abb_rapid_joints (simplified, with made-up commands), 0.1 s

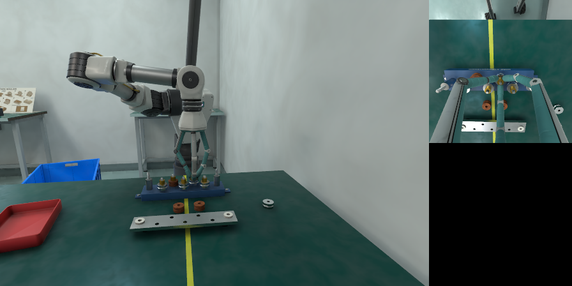R joints 137 42 -108 113 108 -83 21, 629 -150 57, 0 0 -100, 69 72 0, 12, tips 0 -12 199, 10 6 199, -12 7 199. Torso joints 119. Base. Camera 1295 -349 329, -90 37 -24, 38 93 0
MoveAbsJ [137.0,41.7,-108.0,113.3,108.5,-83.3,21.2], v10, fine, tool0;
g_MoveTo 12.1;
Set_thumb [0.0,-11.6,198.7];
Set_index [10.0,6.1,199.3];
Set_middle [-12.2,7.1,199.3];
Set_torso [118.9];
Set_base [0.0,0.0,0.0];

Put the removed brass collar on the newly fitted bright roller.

MoveAbsJ [136.9,41.6,-108.0,113.3,108.4,-83.2,21.2], v10, fine, tool0;
g_MoveTo 14.0;
Set_thumb [0.0,-13.1,198.8];
Set_index [10.6,5.9,199.2];
Set_middle [-12.7,7.3,199.3];
